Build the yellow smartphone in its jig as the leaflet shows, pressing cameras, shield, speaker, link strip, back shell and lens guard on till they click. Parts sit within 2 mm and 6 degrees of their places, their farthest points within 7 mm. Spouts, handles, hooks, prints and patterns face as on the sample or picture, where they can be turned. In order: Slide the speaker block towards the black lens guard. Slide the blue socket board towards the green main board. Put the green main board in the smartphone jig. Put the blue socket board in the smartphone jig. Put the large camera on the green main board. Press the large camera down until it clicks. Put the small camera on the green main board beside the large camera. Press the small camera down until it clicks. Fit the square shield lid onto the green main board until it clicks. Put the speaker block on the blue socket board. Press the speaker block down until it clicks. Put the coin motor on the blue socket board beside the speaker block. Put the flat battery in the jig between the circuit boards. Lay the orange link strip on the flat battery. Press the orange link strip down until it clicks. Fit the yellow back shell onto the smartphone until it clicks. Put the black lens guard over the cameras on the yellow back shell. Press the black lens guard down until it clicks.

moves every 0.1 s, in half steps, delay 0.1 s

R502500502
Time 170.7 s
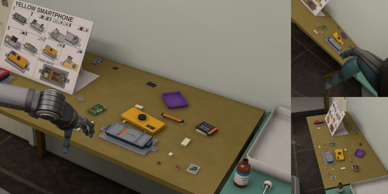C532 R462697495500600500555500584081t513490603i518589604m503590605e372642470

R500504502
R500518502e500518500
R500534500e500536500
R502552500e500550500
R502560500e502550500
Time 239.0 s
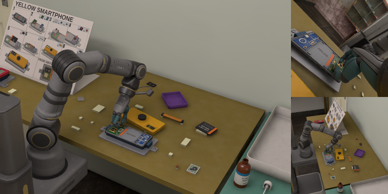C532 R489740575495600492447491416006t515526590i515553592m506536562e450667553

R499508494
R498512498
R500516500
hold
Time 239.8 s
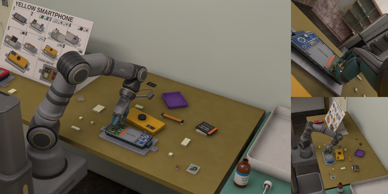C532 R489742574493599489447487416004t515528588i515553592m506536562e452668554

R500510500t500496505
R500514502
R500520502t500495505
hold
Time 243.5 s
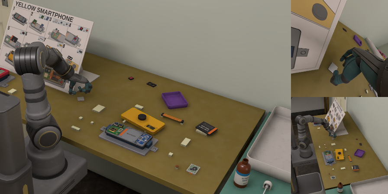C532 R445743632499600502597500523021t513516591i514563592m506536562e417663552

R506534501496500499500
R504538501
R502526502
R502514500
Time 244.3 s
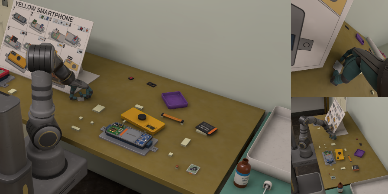C532 R446750633500600500597500523021t513516591i514563592m506536562e426663556

Rt500501500i500497500
Rt500504500i500495500
Rt501504500i501495500
Rt501504500i501495500
Ri501495500
Rt500502500i500495500
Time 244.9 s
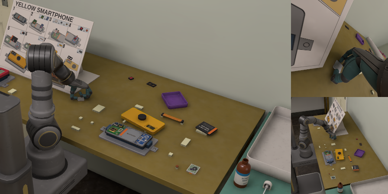C532 R446750633500600500597500523014t514520591i515557592m506536562e426663556

Rt500499500i500499500
Rt500502499i500498499m500500499
Rt500504498i501496498m500500497
hold
Rt500505498i501494498m500500497
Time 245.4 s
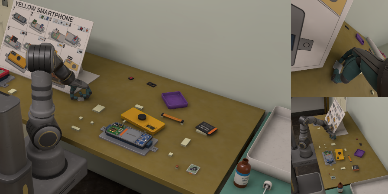C532 R446750633500600500597500523013t514520591i515556592m506536560e426663556

Rm500500497
hold
Rm500500497
hold
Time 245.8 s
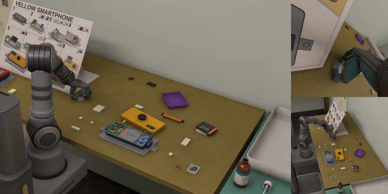C532 R446749633500600500597500523013t514521591i515556592m506536556e426663556

R502500500
R502498500m500501498
R502496500
R502492500
R502486502
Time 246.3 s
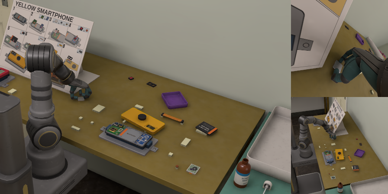C532 R446749632500600500597500523013t514521591i515556592m506537553e425663556

R502480502500498500500
R510472501500492500500
R524464501500482500500
R553460501500460500500
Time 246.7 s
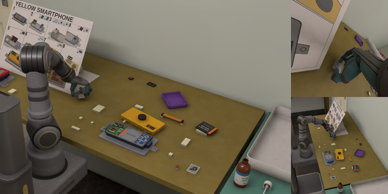C532 R448744633500600500596500528013t514521591i515556592m506537553e419663552

R579462499500438500500
R592468491500422500500
R593474485502418500500
R583482474502420500500
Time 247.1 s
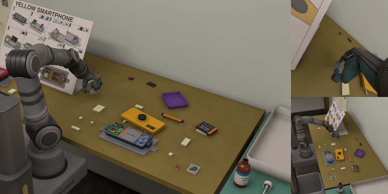C532 R462738632499600500575501566013t514521591i515556592m506537553e415663545

R576488467500424498500
R569494458500424498500
R564496449500422498500
R560496437500418498500
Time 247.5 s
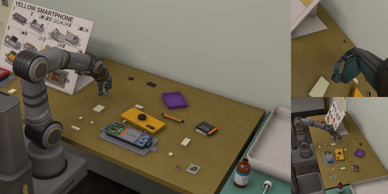C532 R474737625499600499536501593013t514521591i515556592m506537553e423663542

R553496428500414498500
R545498417502412500500
R535498406502412500500
R528500393502412500500
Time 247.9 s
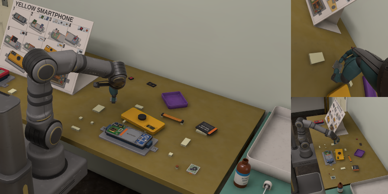C532 R483736610500600500483499598013t514521591i515556592m506537553e429662545

R518500382500412498500
R511502375498412500500
R502506368496416501500
R497514375496424501500
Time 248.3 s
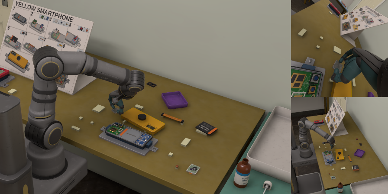C532 R485736588500600501434499575013t514521591i515556592m506537553e434663550

R493520392498438500500
R493520422498456500500
R496514458
R498506484496492501500
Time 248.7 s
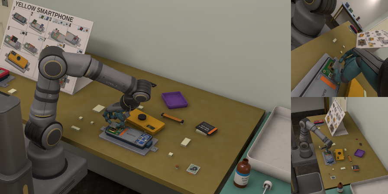C532 R484739573500600502414499552013t514521591i515556592m506537553e436663552

hold
hold
hold
hold
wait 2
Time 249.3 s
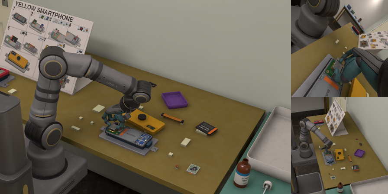C532 R484740572500600500414500551013t514521591i515556592m506537553e436663552

R502506500i501492496m500501499
R502512500
R500514502
R500512502t500505498i501492497
R500510502
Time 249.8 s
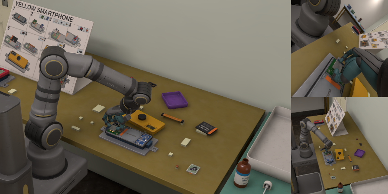C532 R484742572500600500414500551014t514521591i514556592m506538552e437664553

R502510500
hold
hold
R502506500t501507497i502491496m500500501
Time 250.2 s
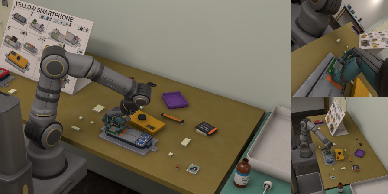C532 R484742572500600500414500551014t514521591i514556592m506538552e438664553

Rt501512495i503486493m500499501
R500510500t502516493i504482490
R500514500t501517493
hold
Rm500500499
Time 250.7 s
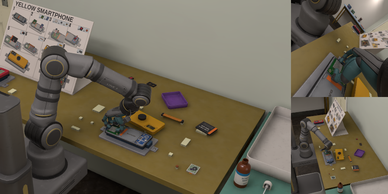C532 R484743572500600500414500551013t514521591i514556592m506537553e438664553

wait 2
R502506500t501509497i502490496
R502500500t500501500i500499500m500500501
Rt500499500i500501500
Rt500498500i500502500
Rt500497500i500503500
hold
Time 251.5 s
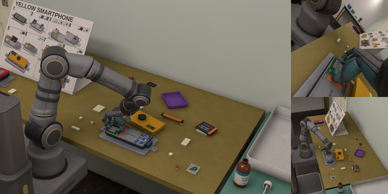C532 R484743572500600500414500551015t514520591i514557592m506537554e438664553

Ri500503500
R501496504i499502500
R502482514500506500500
R504470532500514500500i499501500m500500502
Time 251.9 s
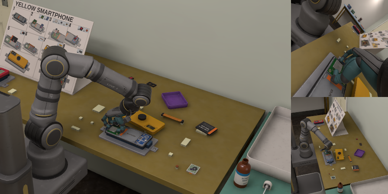C532 R484742573500600500415500552018t514518591i514560591m506537554e437664553

R509472563500530500500m500499505
R513482595500546500500m500500505
R516492617500558500500m500500505
R517494623500562500500m500500504
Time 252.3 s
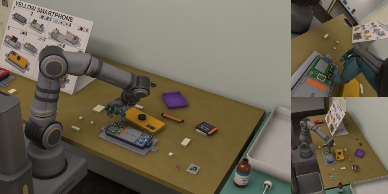C532 R486738588500600500430500572019t514518591i514561592m506537559e436663553

R517496623502562500500
R517496623502560500500
R517498623502560500500m500500501
R517500623502562500500
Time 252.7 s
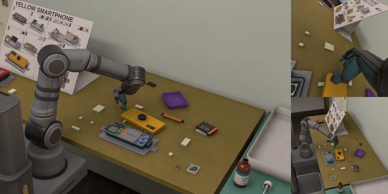C532 R489737610500600499462501592018t514518591i514561592m506537562e436664556

R517500623502562500500
R517500623502562498500
R517500623502560498500
R517500625502560498500
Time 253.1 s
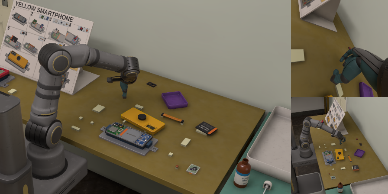C532 R492737632500600499500501600019t514518591i514561592m506537562e436665562

R517502625502562500500e493520570
R517504625502562500500
R517508623500562498500
R517510623500560498500
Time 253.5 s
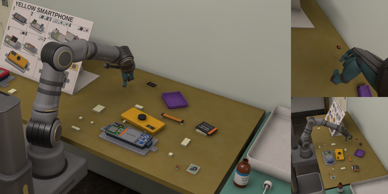C532 R495738655499600499537501593019t514518591i514561592m506537562e435670576

R517514623502560498500
R516516619502558498500
R514524601502550498500
R511528579502540498500
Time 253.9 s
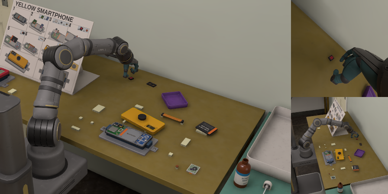C532 R497741676499600500568501574019t514518591i514561592m506537562e432684595

R506522546502524498500
R503510520
hold
hold
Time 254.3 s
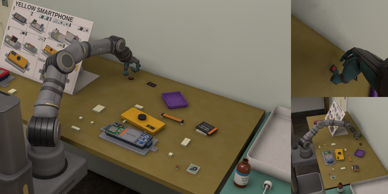C532 R498744682500600500575500566019t514518591i514561592m506537562e432691601

hold
hold
hold
R502498498
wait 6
R502512498500508500500t500501500i500499500
R502524498500514500500
R500530498
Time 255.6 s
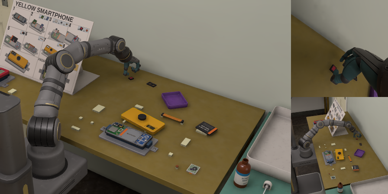C532 R498745682500600500577500564018t514518591i514561592m506537562e431691601

R500524498500506500500
R500516498
hold
R502502500
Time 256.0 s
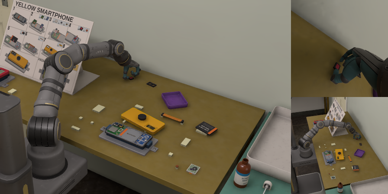C532 R498749681500600500579500561017t514519591i514560591m506537562e430692602

R502500500
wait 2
Rt500504500i500495500
hold
Rt500504500i500495500
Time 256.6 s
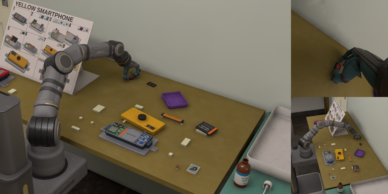C532 R498749682500600500579500561013t514521591i514557592m506537562e431693602

Rt500503500i500495500
Ri500495500
Rt500502500i500495500
Rt500503500i500495500
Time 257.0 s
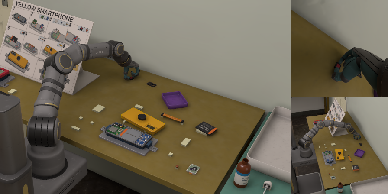C532 R498749682500600500579500561008t514524591i515552592m506537562e431693602

Rt500500499i500498499
Rt501503497i501496497m500500498
Rt501504497m500500497
Rt501506498i501495498
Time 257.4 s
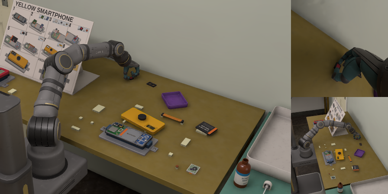C532 R498749682500600500579500561008t515524590i515552592m506537560e431693602

Rt500505498m500500497
hold
Ri501494497m500500497
hold
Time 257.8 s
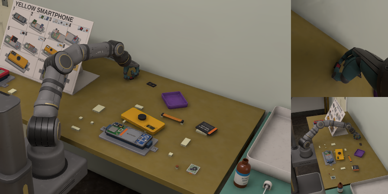C532 R498749682500600500579500561008t515524591i515552592m506537557e431693602

hold
Rm500500498
R500496500
R500494500
R502492500m500501498
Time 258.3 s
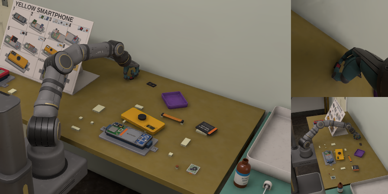C532 R498749682500600500579500561008t515524591i515552592m506537555e431692602

R502488498
R502482498500502500500
R503472490500506500500
R503466475500516500500
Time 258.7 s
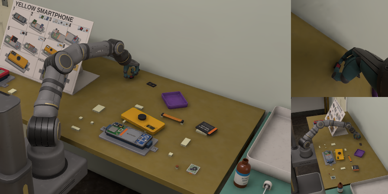C532 R498746681500600500580500560008t515524591i515552592m506538553e430692602

R506464441500536500500
R508466412500554500500e443476484
R510470385498568500500e435480483
R513476377498576500500
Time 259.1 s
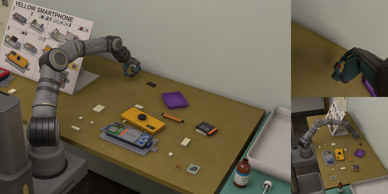C532 R499740670500600500592500540008t515524591i515552592m506538553e422687599

R512480371498580500500
R514486369500582500500
R512488369500582500500
R512492369498582500500
